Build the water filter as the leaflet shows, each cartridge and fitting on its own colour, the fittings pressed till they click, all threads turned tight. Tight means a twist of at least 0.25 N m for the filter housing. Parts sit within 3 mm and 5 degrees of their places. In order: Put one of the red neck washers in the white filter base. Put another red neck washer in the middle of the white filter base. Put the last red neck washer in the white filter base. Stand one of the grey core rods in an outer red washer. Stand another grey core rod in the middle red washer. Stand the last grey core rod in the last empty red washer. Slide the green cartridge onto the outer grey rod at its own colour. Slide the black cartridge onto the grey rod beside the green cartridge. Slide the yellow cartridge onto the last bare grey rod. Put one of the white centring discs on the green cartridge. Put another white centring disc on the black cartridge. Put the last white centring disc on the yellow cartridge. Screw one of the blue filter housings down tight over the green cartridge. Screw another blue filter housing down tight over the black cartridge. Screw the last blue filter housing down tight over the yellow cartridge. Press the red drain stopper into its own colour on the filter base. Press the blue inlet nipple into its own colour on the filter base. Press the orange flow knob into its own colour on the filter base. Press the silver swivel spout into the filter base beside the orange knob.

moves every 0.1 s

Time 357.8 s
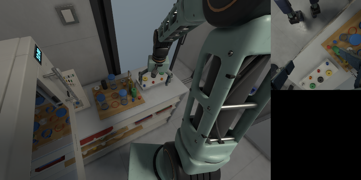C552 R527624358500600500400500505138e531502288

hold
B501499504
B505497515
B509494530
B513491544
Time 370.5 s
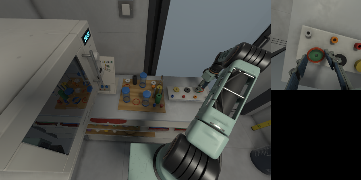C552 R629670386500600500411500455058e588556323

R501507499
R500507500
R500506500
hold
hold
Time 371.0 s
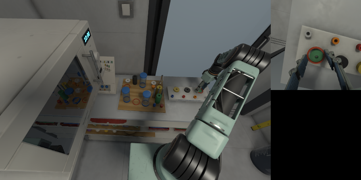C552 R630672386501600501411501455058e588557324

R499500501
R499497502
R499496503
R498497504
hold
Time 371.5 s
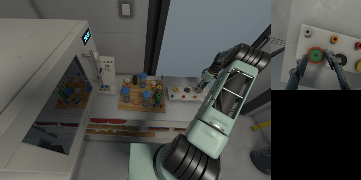C552 R629671387500600500411500455058e588557324

hold
R500500500
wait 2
R500500501
R500500502
R500501502
R500502501
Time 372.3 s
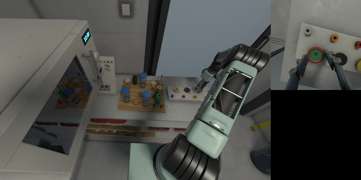C552 R629671388500600500411500455058e587558324

R500505500
R500508499
R500510499
R500511499
hold
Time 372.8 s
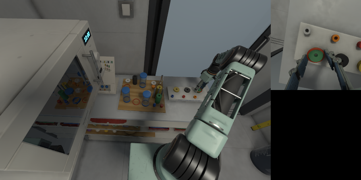C552 R629673388500600500411500455058e588560325

hold
hold
R500502500
R500497500
R501491500
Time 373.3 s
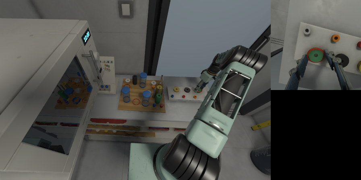C552 R628673388500600500411500455057e588559325

R501488500
R500493499
R499498500
hold
hold
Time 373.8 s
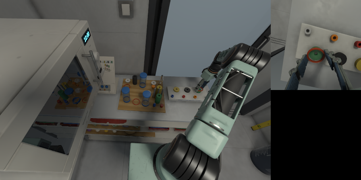C552 R628670388500600500411500455057e587557324

R499487500
R496474500
R485463499
R473460499
R459465498
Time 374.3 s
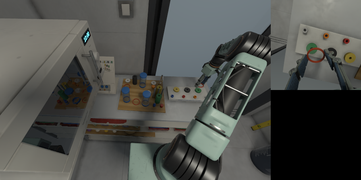C552 R624658388501600501411501455057e582545321

R448475497
R442484497
R441489497
R441491497
R440491497
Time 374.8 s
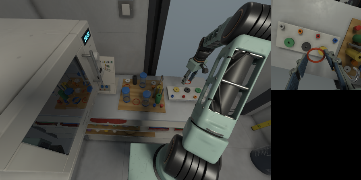C552 R591646386501600501411501455057e566528318

R439491496
R440491497
R440491497
R440491497
R440491497
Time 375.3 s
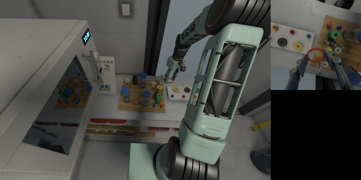C552 R561642384501600501411501455057e550519315

R439491497
R440492496
R440493496
R441500497
R443510497
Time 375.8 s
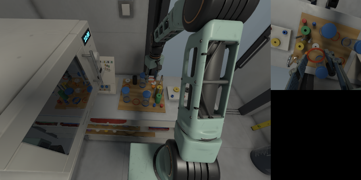C552 R524638382501600501411501455057e535516314

R455529498
R470546498
R486556499
R496559499
R501555500
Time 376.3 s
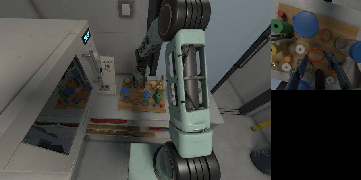C552 R509659382500600500411500455057e527529326

R501550500500500500500
R501538499
R501526499
R501512500
hold
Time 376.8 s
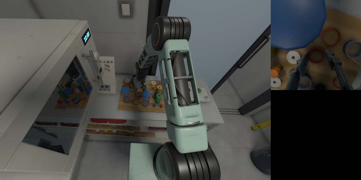C552 R510680382500600500411500455057e525540334

hold
R500501501500500500512
hold
hold
hold
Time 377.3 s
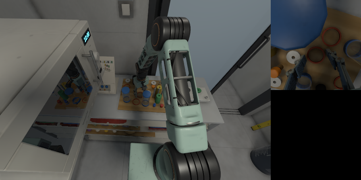C552 R510681382500600500411500455070e525540334

R499498500
R499487500500504500500
R500477500500511500500
R501478500500525500500
R500487500500538500500
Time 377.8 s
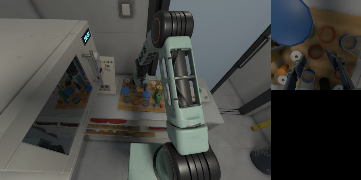C552 R510673382500600501403500474069e523535330

R499497500500544500500
R500504500500544500500
R501511500499535499500
R500514500500524499500
R500510500500512500500
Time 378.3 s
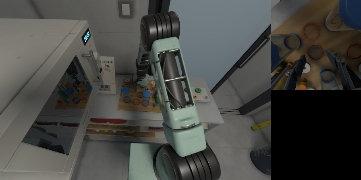C552 R509676382501600500409501542069e515537330

R500503500500504500500
hold
hold
R500508500
R501515499
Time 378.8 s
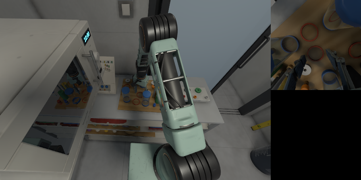C552 R509678382501600500411501546069e515538331

R501512499
hold
hold
R500502500
R500502500500500500484
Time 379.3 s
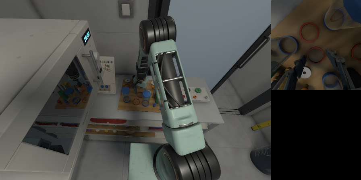C552 R510681382500600500411500545069e515540332

hold
hold
hold
R499501500
R499490500
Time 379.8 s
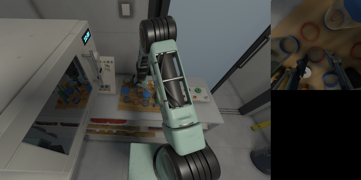C552 R510680381500600500411500545058e515540332

R499476500
R500460500
R500449500
R500442501
R502441501
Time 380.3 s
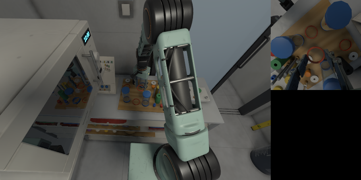C552 R510655382500600501411500546058e517526321

R512444501
R526449502
R542468503
R555486504
R559501504
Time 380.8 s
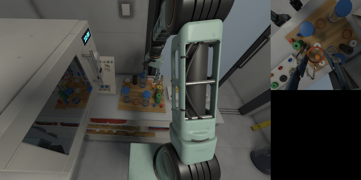C552 R530637383500600500411500545058e526516312

R561507504
R561510503
R560511503
R560510503
R560510503
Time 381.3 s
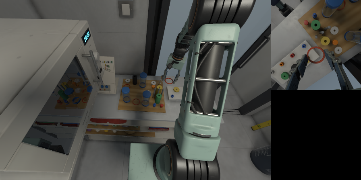C552 R564642384500600500411500545058e541520317

R560510503
R560510503
R560510504
R559510504
R559510503
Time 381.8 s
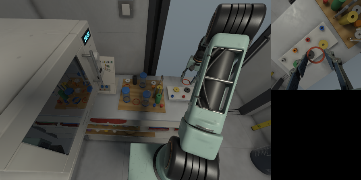C552 R597647386500600500411500546058e558530323

R560511503
R558516503
R553522503
R544532502
R531539502
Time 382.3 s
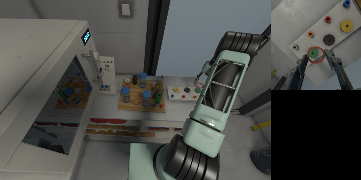C552 R624658387500600499411500546058e576548327

R517538501
R506530501
R501516501
R500505501
R499500500
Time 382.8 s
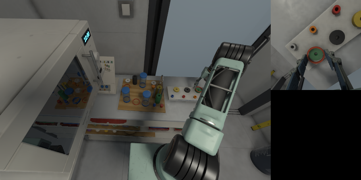C552 R629671388501600500411501546058e580558329

hold
hold
hold
R499501499
R499505499
R500508500
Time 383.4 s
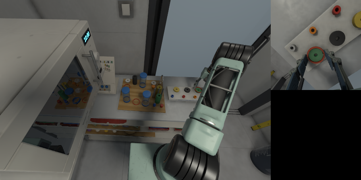C552 R628672388501600500411501546058e580558330

R500510500
R500510500
R500506500
R500502500
hold
hold
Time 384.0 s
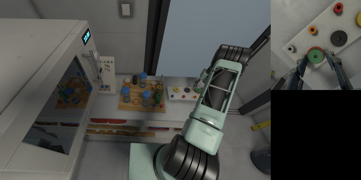C552 R628675388500600500411500546057e581560330

R500501500500500500512
hold
hold
hold
R500494500
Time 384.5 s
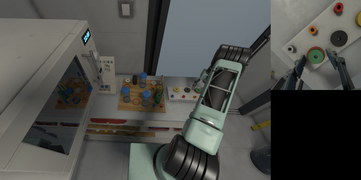C552 R628675388500600500411500546070e581560330

R500483500
R500469501
R499456501
R493451501
R483450502
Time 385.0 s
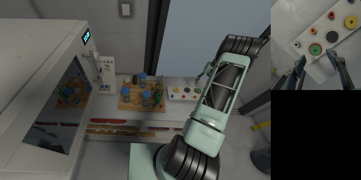C552 R627657388501600501411500546070e577548327

R469458504
R456471505
R448484505
R444493506
R443498506
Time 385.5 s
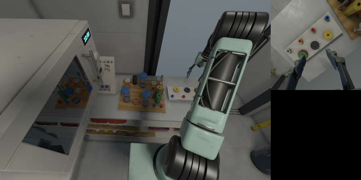C552 R606643390501600501411500546070e562533324

R443499506
R443499506
R442499506
R443499506
R443499506
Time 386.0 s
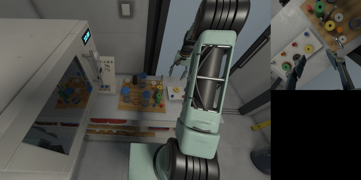C552 R574642393501600500411500546070e546527323

R442499506
R442499506
R442499506
R442499506
R444499506
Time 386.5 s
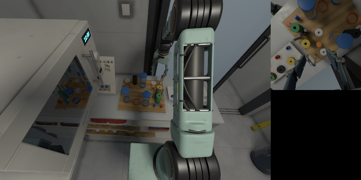C552 R539641397501600500411500546070e531526324

R443500506
R443500506
R443499506
R443500505
R443501505
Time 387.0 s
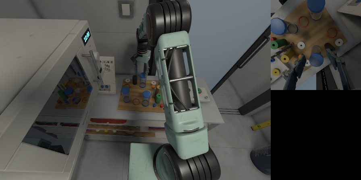C552 R507641401501600500411500546070e517530325

R444508505
R448518506
R459532504
R472545502
R486551501
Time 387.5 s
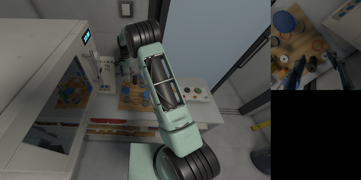C552 R483654403501600500411501546070e504543330

R496552501
R500546500
R501535500
R501521500
R501509500500500500500
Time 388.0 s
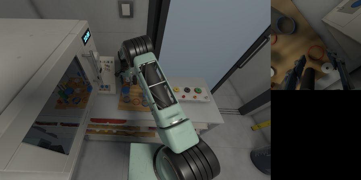C552 R481676403500600500411500546070e502556336

hold
R500500500
hold
R500505500
R500513500
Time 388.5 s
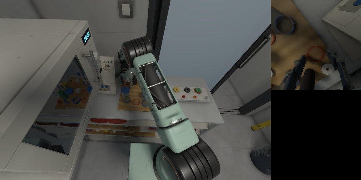C552 R481678403500600500411500546070e502557336

R500514500
R500507500
hold
hold
R501502500500500500490
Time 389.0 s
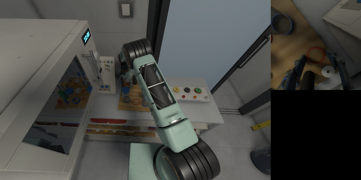C552 R481681403500600500411500545070e501559337

R501502500500500500490
R501502500500500500490
R500503500499500500490
hold
hold
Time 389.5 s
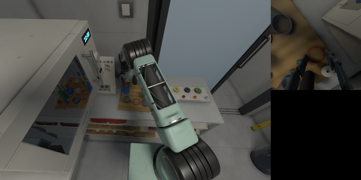C552 R481680404500600500411500545058e502559337

R501501499
R501491499
R501477499500500500496
R500461501
R500450500
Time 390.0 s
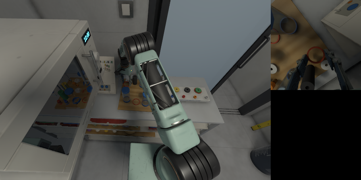C552 R481671403500600500411499545057e503552334

R503444500
R510445499
R525451498499501499500
R539462497
R550477495500501500500
